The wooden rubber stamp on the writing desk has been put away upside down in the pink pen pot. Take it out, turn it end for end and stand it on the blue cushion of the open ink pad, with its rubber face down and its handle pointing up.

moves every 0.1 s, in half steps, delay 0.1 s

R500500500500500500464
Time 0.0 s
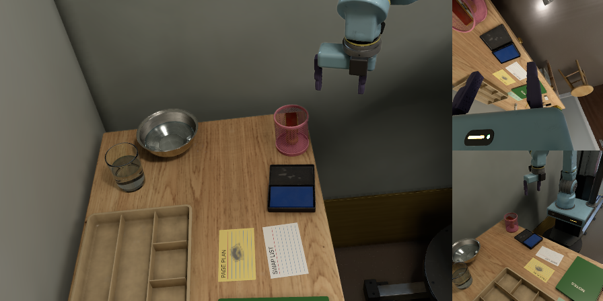C544 R547663450500600500596500471072e626592451

R498500501
R495502504500498500500
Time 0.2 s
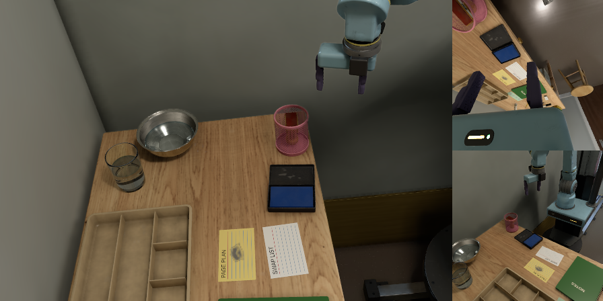C544 R547663450500600500596500471064e626592451

R486506513502496499500
R475514526503492501500
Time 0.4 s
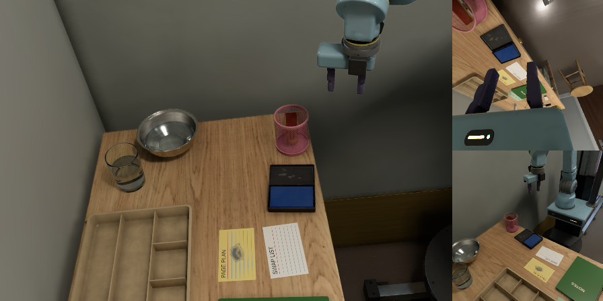C544 R547663451500600500596500472038e626592451

R461526539504490500500
R449538551504490498500
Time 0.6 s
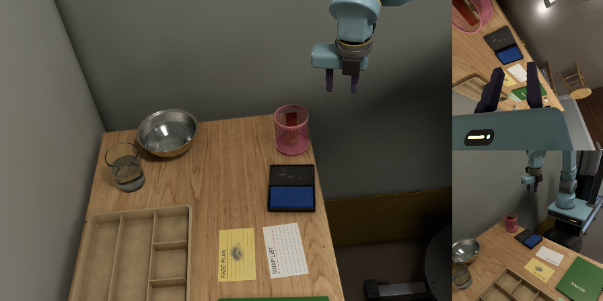C544 R543665454500600501597501475036e623593451

R441552557504490498500
R438560561504490500500
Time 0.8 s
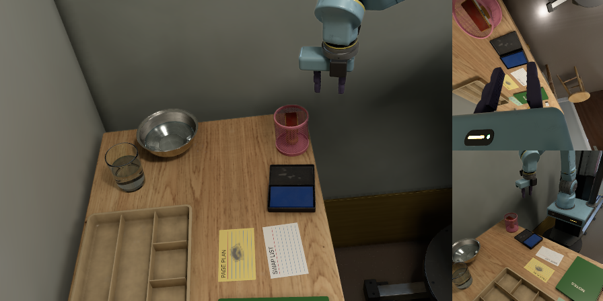C544 R537670460501600503598500479036e617595453

R440562560504490500500
R439564563504490500500
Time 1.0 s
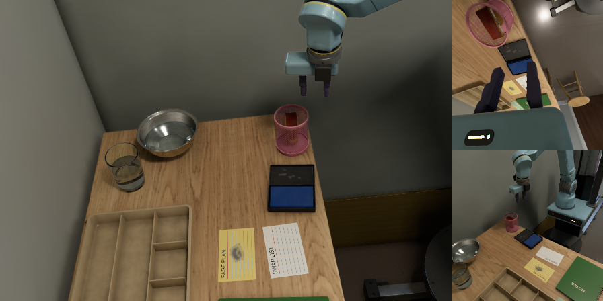C544 R531676466501600504599500483036e608598455

R446560555503490501500
R455556544503490501500
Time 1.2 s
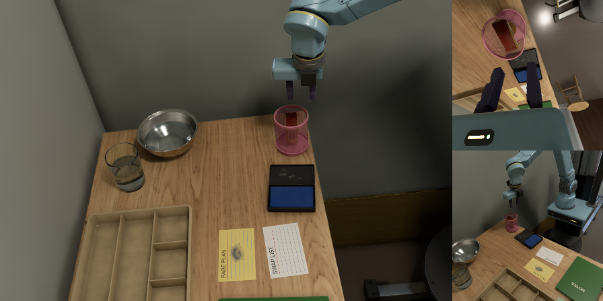C544 R524683473501600506599500487036e600602457

R466548532
R480536518502496499500
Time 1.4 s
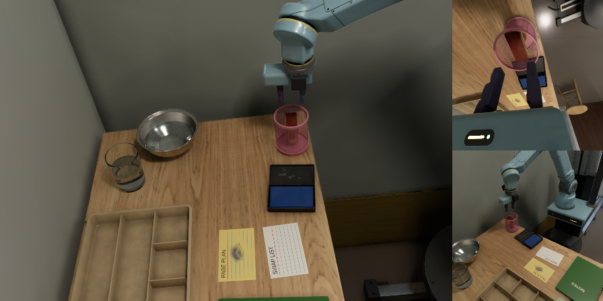C544 R519689477501600506599500490036e594606460

R491522509
R499512503
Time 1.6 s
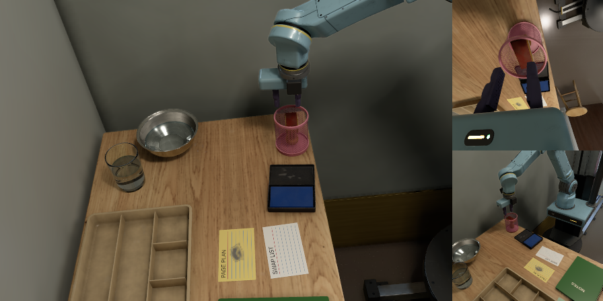C544 R518693479501600507600500491036e591609461

hold
hold
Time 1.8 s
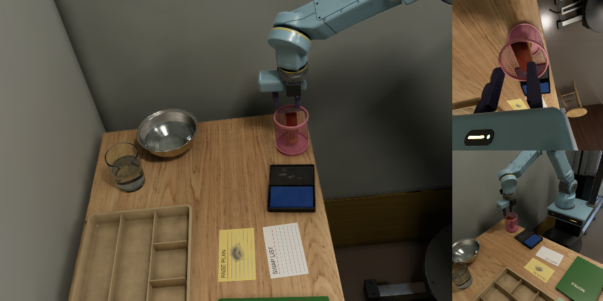C544 R518694479501600507600500491036e590609461

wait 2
R502500499496500502500
R503502496491498500500
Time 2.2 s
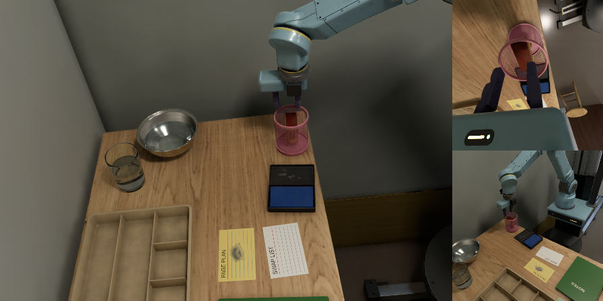C544 R518694479501600507600500491036e590609461

R508508494480496501500
R510516489472496502500
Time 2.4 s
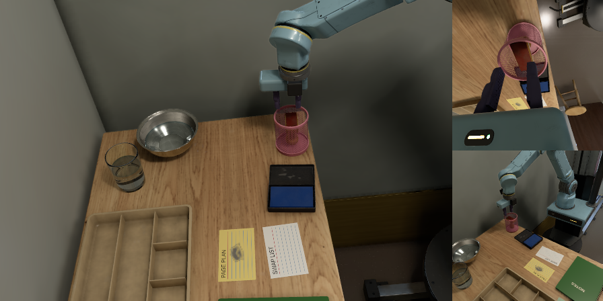C544 R518694479500600504600500492036e590609462

R507522492472496502500
R503530492477496502500
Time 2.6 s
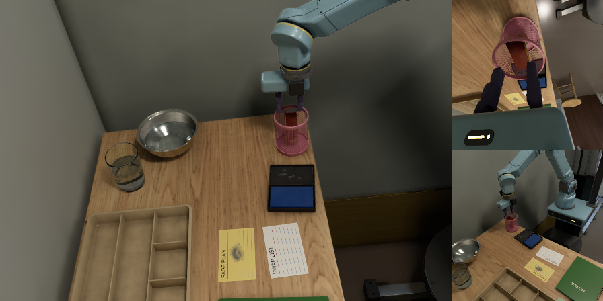C544 R519695478500600494600500493036e591609466

R501536493
R501536493496500500500
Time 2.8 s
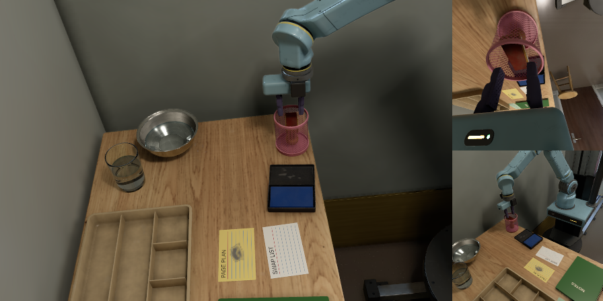C544 R520698477499599485600500495036e590610469

R499534494
R501528497
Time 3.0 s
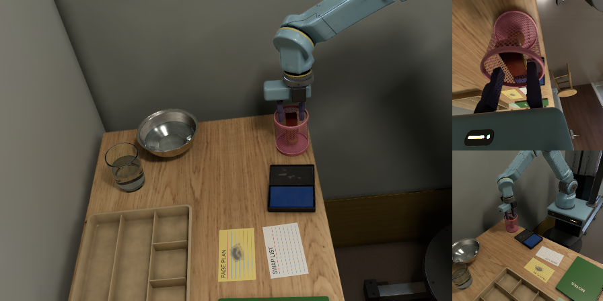C544 R520702476499599483600500495036e589612470

R501518497
R499508498500500500496
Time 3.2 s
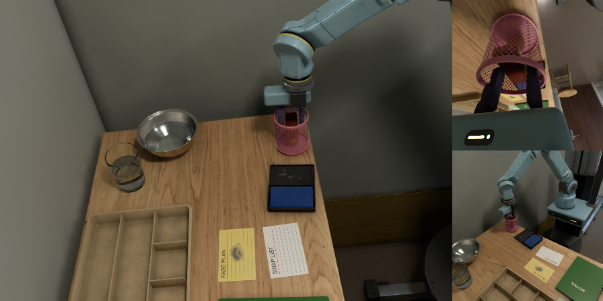C544 R520706476499599483600500495036e588613471

R497502499
R496500500
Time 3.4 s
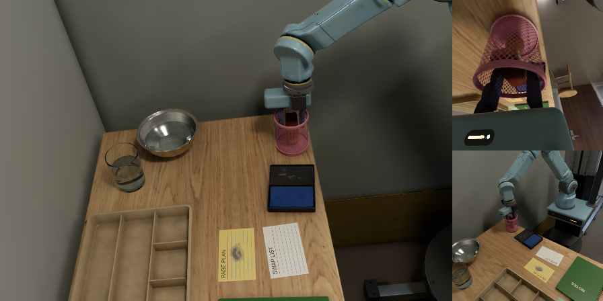C544 R520707475499599483600500495036e587613471

hold
hold
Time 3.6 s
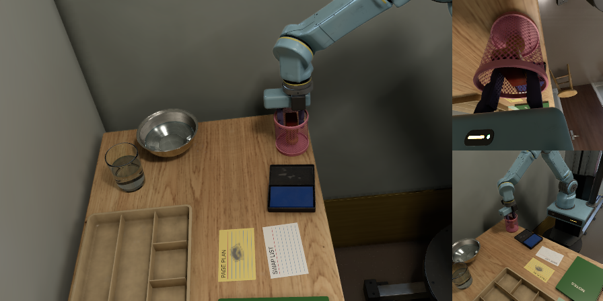C544 R519707475499599483600500495036e587613471

R500500500500500500465
hold
